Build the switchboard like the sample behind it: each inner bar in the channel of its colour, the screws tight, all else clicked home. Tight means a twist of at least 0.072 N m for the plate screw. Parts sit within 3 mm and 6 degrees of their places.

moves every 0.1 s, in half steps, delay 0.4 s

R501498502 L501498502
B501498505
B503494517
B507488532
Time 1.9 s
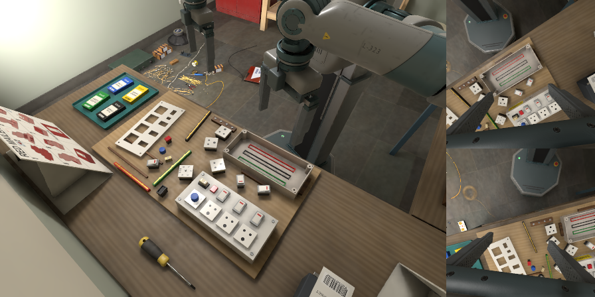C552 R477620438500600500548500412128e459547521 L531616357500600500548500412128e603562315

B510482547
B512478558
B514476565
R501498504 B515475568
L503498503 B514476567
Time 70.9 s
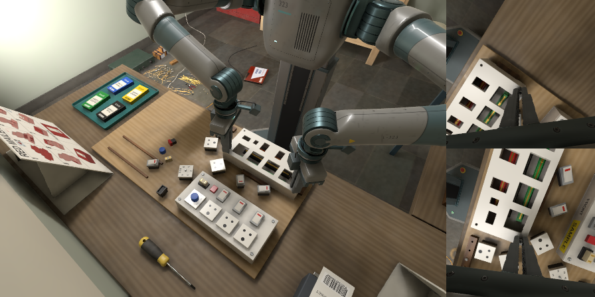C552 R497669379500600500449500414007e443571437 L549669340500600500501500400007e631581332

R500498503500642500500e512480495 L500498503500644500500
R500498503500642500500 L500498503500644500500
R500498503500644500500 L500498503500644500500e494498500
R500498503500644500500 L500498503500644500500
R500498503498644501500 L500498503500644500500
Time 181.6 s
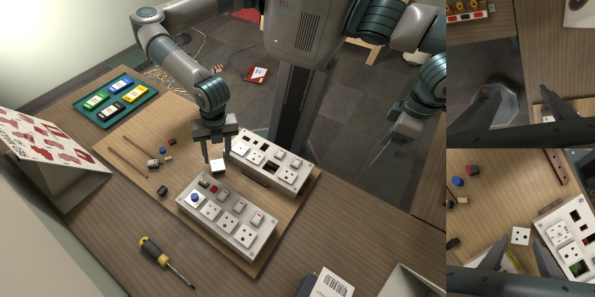C552 R489666367500600500598500520057e441590437 L606646353500600500440500420090e691584362

R500528503
R500518503500500500500
R500510503
R500506503
hold
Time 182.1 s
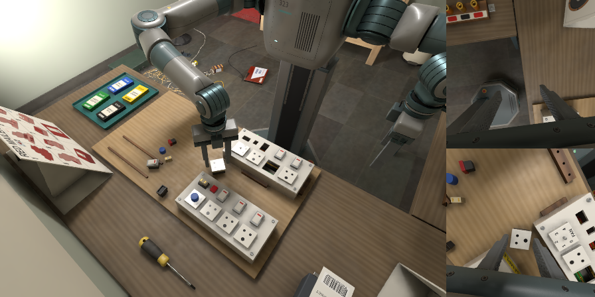C552 R489673367500600500598500520057e441593437 L606646353500600500440500420090e691584362

hold
R500500503500500500460
R500498503500500500460
R500498503500500500460
R500498503500500500490
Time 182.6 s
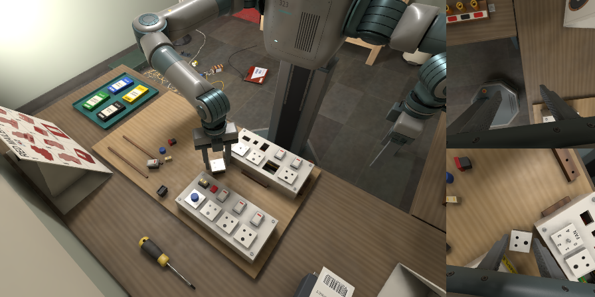C552 R489676367500600500598500520057e442595437 L607646353500600500440500420090e691584362

R500496503500500500490
R500478503500500500490
R500454503
R503420503500504500500
R508396501500514500500
R530404498500548500500
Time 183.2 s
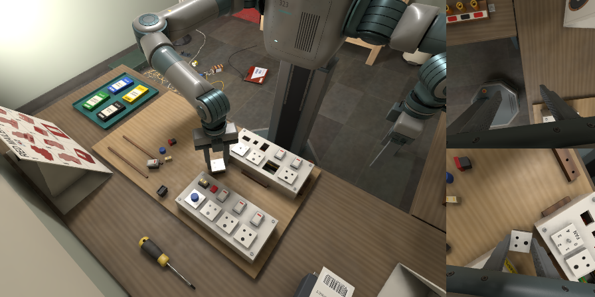C552 R489676367500600500598500520046e442595436 L607646353500600500440500420090e691584362

R553428494500582500500
R568458493500608500500e539470463
R574474491500616500500e542472463
R576484492500620500500
R576488492499620498500
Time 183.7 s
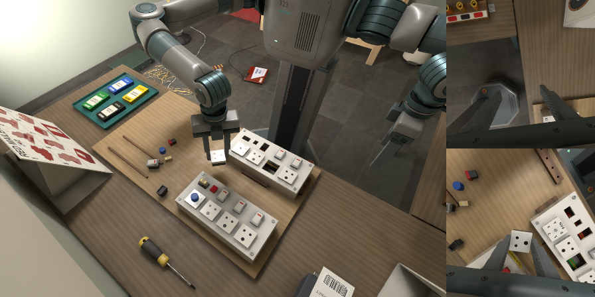C552 R491660367500600500600500510046e442586436 L606646353500600500440500420090e691584362

R576492492499622498500
R576496492499622498500
R574500491499620498500
R574502491499620498500
R574506491500620500500
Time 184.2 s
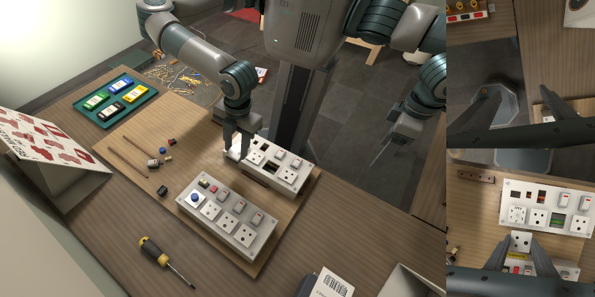C552 R506654364500600500574501433046e451580428 L607646353500600500440500420090e691584362

R573510492500618500500
R567518495500608500500
R557528495499590498500
R536536498499560498500
R517540501
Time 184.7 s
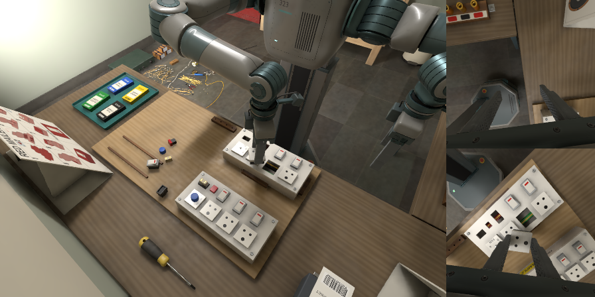C552 R522655362500600500494500400046e461579421 L607646353500600500440500420090e691584362

R504528502
R500514503
hold
hold
hold
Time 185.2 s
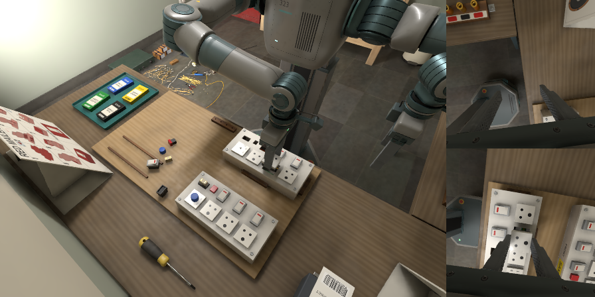C552 R533661360500600500440500420046e469581416 L607646353500600500440500420090e691583361

R501498502
R501498502500500503500
R501498502
R501500502
R500502503
R500504503
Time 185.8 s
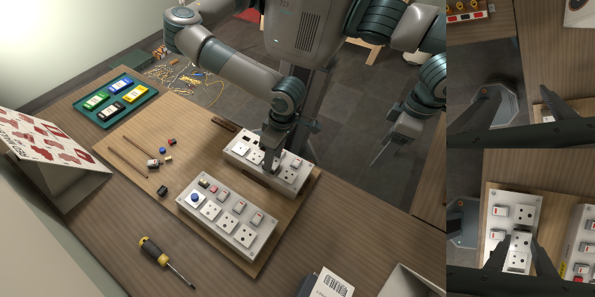C552 R533663360500600500439500421046e469583416 L607646353500600500440500420090e691584362

R500504503
R500504503
R500508503
R500512503e506504498
R500516503
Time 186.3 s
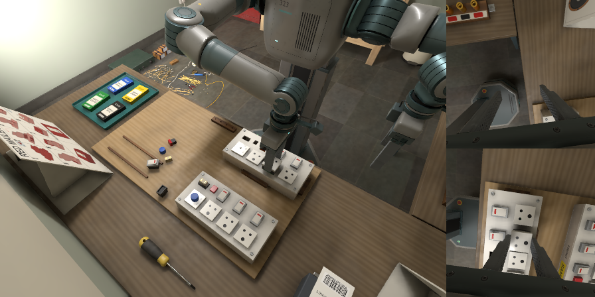C552 R533664360499600500439500421046e470583415 L607646353500600500440500420090e691583362

R500518503
R500520503
R500524503
R500530503
R500542503
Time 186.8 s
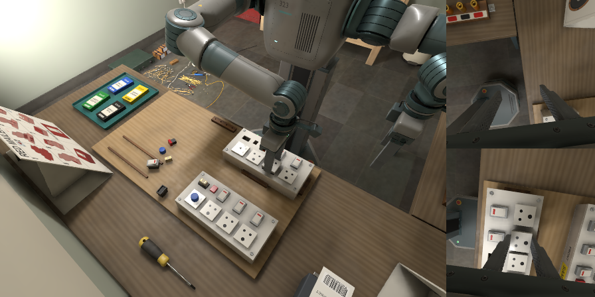C552 R533666360499600500439499420046e471583415 L607646353500600500440500420090e691584362

R498544504
R500540503
R500528503
R498516504
R498508504
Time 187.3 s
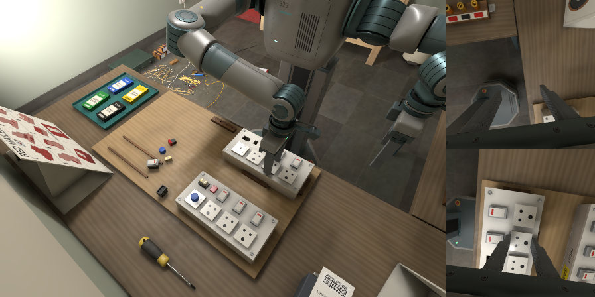C552 R533668360499600500439499421046e471585415 L607646353500600500440500420090e690584361

R498502504
R500500503
hold
hold
hold
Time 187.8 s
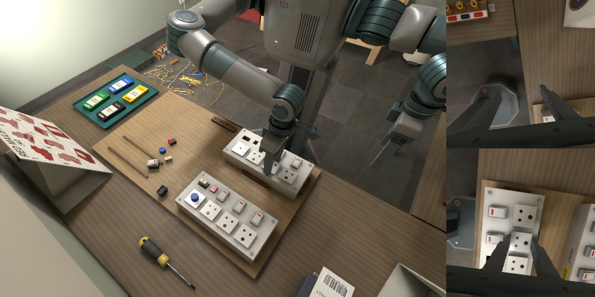C552 R533668360499600499439499421046e471585415 L607646353500600500440500420090e690584361

hold
R500500503502500499510
R500500503502500499506
hold
hold
R498488504
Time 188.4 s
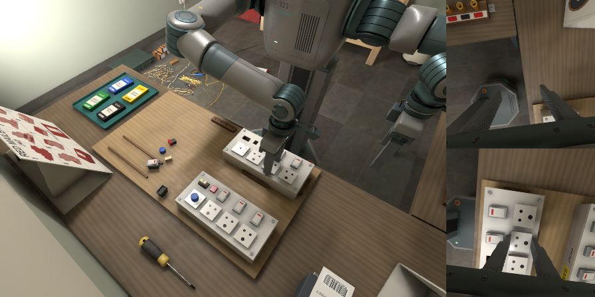C552 R533668360499600499439499421049e471585415 L607646353500600500440500420090e690584361

R498470504
R484454500500492500500
R456446496500476500500
R420450487500456500500
R384462482500440500500
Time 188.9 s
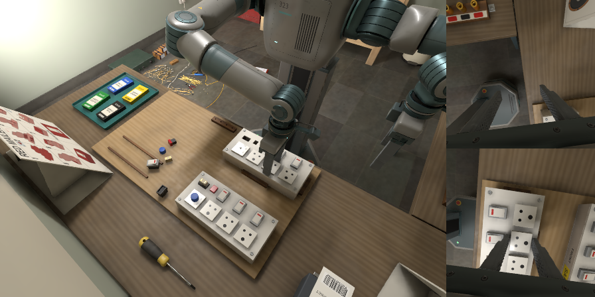C552 R533668360500600500439500421052e470585415 L607646353500600500440500420090e691584361

R364474478500428500480
R354484476500422500500
R353490477500420500500
R353494477500420500500
R353498477498420501500
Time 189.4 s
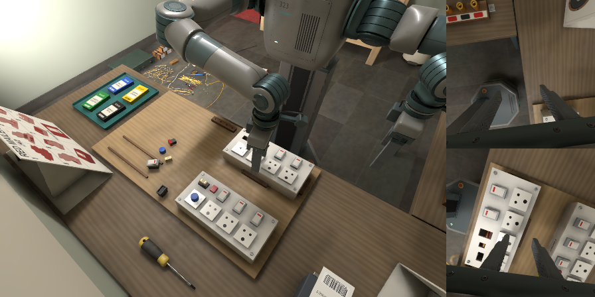C552 R519658357500600500462500407052e464580419 L607646353500600500440500420090e690584361

R351502476498420501500
R351504476498420501500
R351508476500418503500
R353512474500420503500
R354518476500420503500
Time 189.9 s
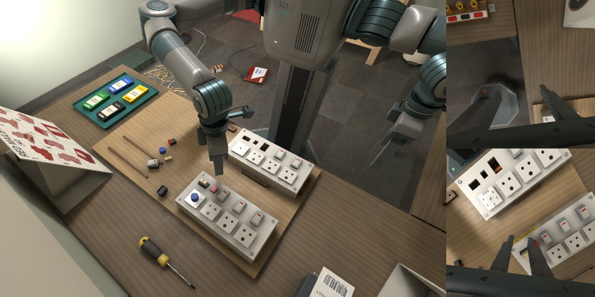C552 R488657352500600500520500402032e451583428 L607646353500600500440500420090e691585362

R371530480498430501500
R397544486498444501500
R434552491498462501500
R466550495
R489536499
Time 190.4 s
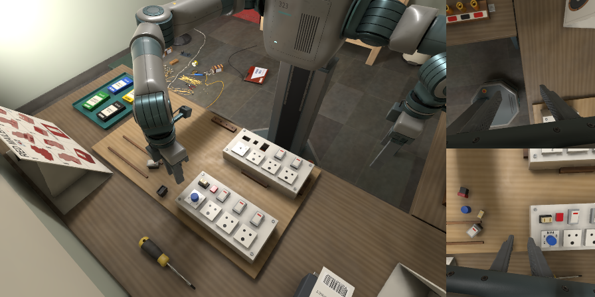C552 R456660346500600500571500429032e448587431 L607646353500600500440500420090e691585362

R497520503
hold
hold
hold
hold
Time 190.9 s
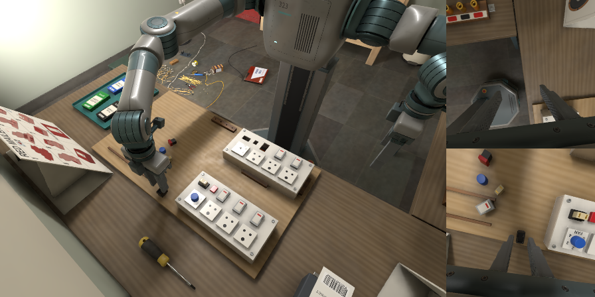C552 R445670344500600500584500446032e450594429 L607646353500600500440500420090e691585362

R503510503
R503520503500502500500
R503526503
R500522503
R500516503
R500510503
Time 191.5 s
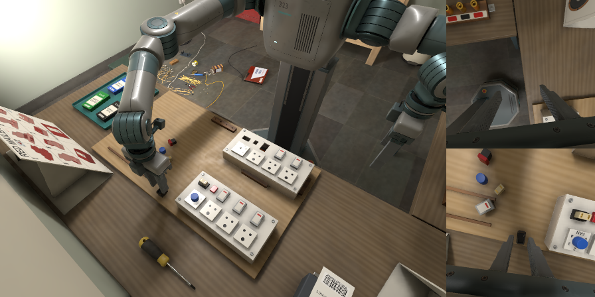C552 R445670344500600500584500446032e449595429 L607646353500600500440500420090e691585362

R501506504
hold
hold
R500498503500500500468
hold
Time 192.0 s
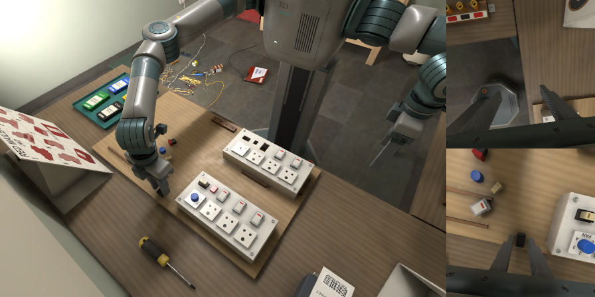C552 R445675344500600500584500445032e450597429 L606646353500600500440500420090e691585362

R500498503
hold
R501496504
R501480504
R508458509500506500500
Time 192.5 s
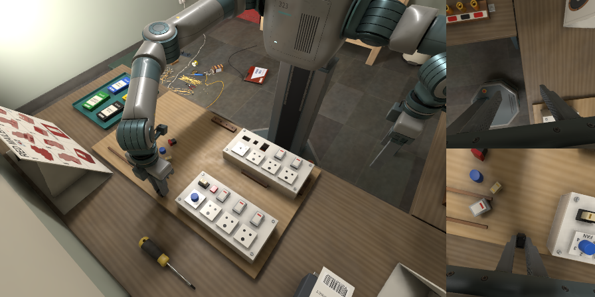C552 R445676344500600500584500445020e450598429 L607646353500600500440500420090e691585362

R532438525500522500500
R561432545500540500500
R589438566500560500500
R608448578499572498500e457454545
R620460586500580497500
R626470589502584496500
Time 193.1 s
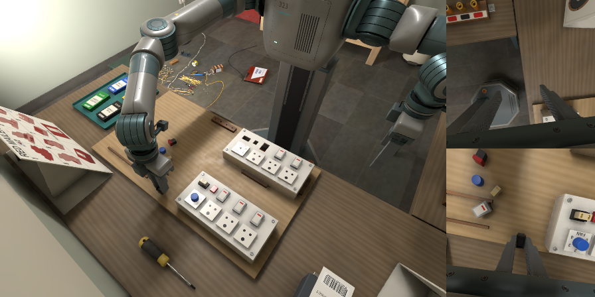C552 R447671345500600500581500442020e448594430 L606646352500600500440500420090e691585362

R628478592502586496500
R630482594502588499500
R632486594502590499500
R632488594502590499500
R632492594500590497500e518474484
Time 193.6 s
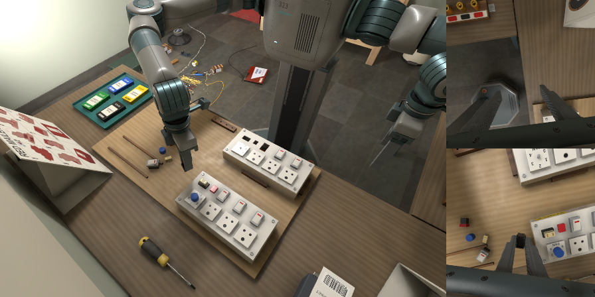C552 R469660360499600499543499410020e439585440 L607646353500600500440500420090e691585362

R631494593500590497500
R618504583500580497500
R597514569503566497500
R565528547503542497500
R534538526502522499500
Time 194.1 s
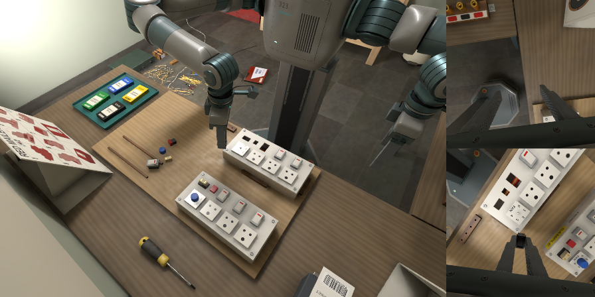C552 R496657378499600499479499402020e439579440 L607646353500600500440500420090e691585362

R512532511
hold
hold
hold
hold
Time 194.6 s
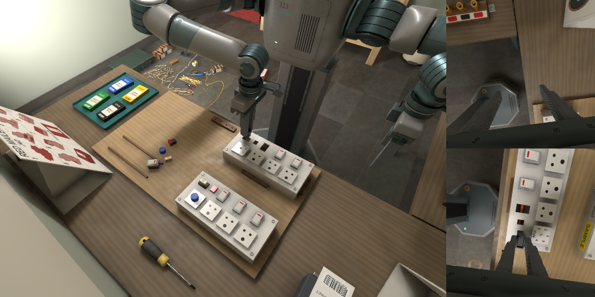C552 R515661391499600500440500420020e444579435 L607646353500600500440500420090e691585362

hold
hold
hold
R497498503
hold
